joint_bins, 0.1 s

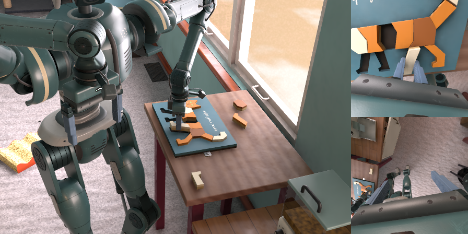R joints -20 137 39 106 -45 87 -141, 386 -250 494, 0 0 -100, 0 -100 0, 110. L joints 66 98 -145 136 -164 45 112, 83 355 48, 1 1 -100, 64 -77 0, 23. Torso joints 452. Base. Camera 1052 -715 1070, -56 61 -56, 72 69 3

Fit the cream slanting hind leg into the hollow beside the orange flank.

128 128 128 128 128 128 128 255 128 127 129 127 131 127 127 41 128 128 128 128
